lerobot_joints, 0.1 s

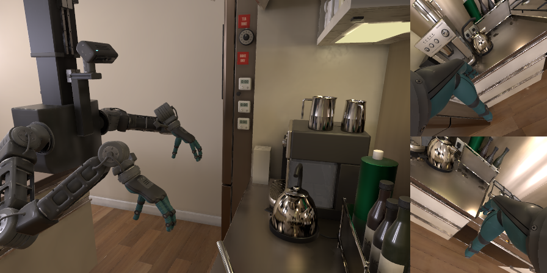R joints 40 39 -17 108 39 -96 25, 586 -302 1082, 0 0 -100, 100 0 0, 96, tips 15 -12 123, 21 106 124, 4 106 125, -13 107 122. L joints 70 48 -57 124 53 -97 63, 501 157 1117, 0 0 -100, -100 0 0, 96, tips 15 12 123, 21 -106 124, 4 -106 125, -13 -107 122. Torso joints 375. Camera 948 -938 1509, -30 92 -24, 95 31 0
{"right_j1.pos": 39.9, "right_j2.pos": 39.4, "right_j3.pos": -17.5, "right_j4.pos": 107.9, "right_j5.pos": 38.5, "right_j6.pos": -95.8, "right_j7.pos": 24.7, "right_grip.pos": 100, "right_thumb_x.pos": 14.9, "right_thumb_y.pos": -12.0, "right_thumb_z.pos": 123.1, "right_index_x.pos": 21.1, "right_index_y.pos": 105.6, "right_index_z.pos": 124.3, "right_middle_x.pos": 3.9, "right_middle_y.pos": 106.3, "right_middle_z.pos": 125.3, "right_ring_x.pos": -12.6, "right_ring_y.pos": 106.7, "right_ring_z.pos": 121.6, "left_j1.pos": 70.0, "left_j2.pos": 48.4, "left_j3.pos": -57.4, "left_j4.pos": 124.4, "left_j5.pos": 53.4, "left_j6.pos": -97.0, "left_j7.pos": 63.0, "left_grip.pos": 100, "left_thumb_x.pos": 15.1, "left_thumb_y.pos": 12.0, "left_thumb_z.pos": 123.1, "left_index_x.pos": 21.1, "left_index_y.pos": -105.7, "left_index_z.pos": 124.2, "left_middle_x.pos": 4.0, "left_middle_y.pos": -106.2, "left_middle_z.pos": 125.3, "left_ring_x.pos": -12.5, "left_ring_y.pos": -106.9, "left_ring_z.pos": 121.5, "t1.pos": 375.0}

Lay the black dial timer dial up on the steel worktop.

{"right_j1.pos": 39.9, "right_j2.pos": 39.4, "right_j3.pos": -17.5, "right_j4.pos": 107.9, "right_j5.pos": 38.5, "right_j6.pos": -95.8, "right_j7.pos": 24.7, "right_grip.pos": 100, "right_thumb_x.pos": 14.9, "right_thumb_y.pos": -12.0, "right_thumb_z.pos": 123.1, "right_index_x.pos": 21.1, "right_index_y.pos": 105.6, "right_index_z.pos": 124.3, "right_middle_x.pos": 3.9, "right_middle_y.pos": 106.3, "right_middle_z.pos": 125.3, "right_ring_x.pos": -12.6, "right_ring_y.pos": 106.7, "right_ring_z.pos": 121.6, "left_j1.pos": 70.0, "left_j2.pos": 48.4, "left_j3.pos": -57.4, "left_j4.pos": 124.4, "left_j5.pos": 53.4, "left_j6.pos": -97.0, "left_j7.pos": 63.0, "left_grip.pos": 100, "left_thumb_x.pos": 15.1, "left_thumb_y.pos": 12.0, "left_thumb_z.pos": 123.1, "left_index_x.pos": 21.1, "left_index_y.pos": -105.7, "left_index_z.pos": 124.2, "left_middle_x.pos": 4.0, "left_middle_y.pos": -106.2, "left_middle_z.pos": 125.3, "left_ring_x.pos": -12.5, "left_ring_y.pos": -106.9, "left_ring_z.pos": 121.5, "t1.pos": 375.0}
